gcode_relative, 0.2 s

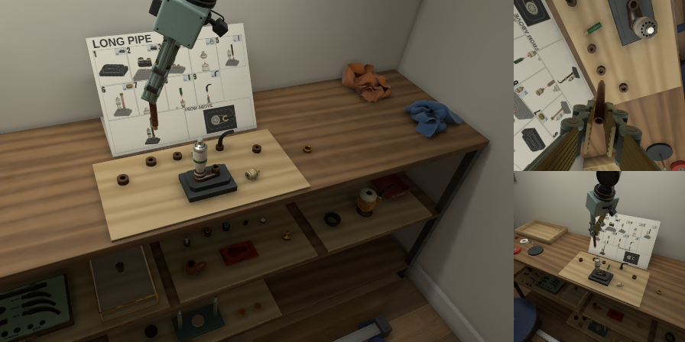R 625 468 236, -33 20 -92, -50 -87 -1, 14. Camera 453 -324 732, 37 64 -67, 90 -43 9

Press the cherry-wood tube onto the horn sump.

G91 G1 X31.2 Y-29.7 Z25.7 A0.2 B0.0 C-0.6 S0.0
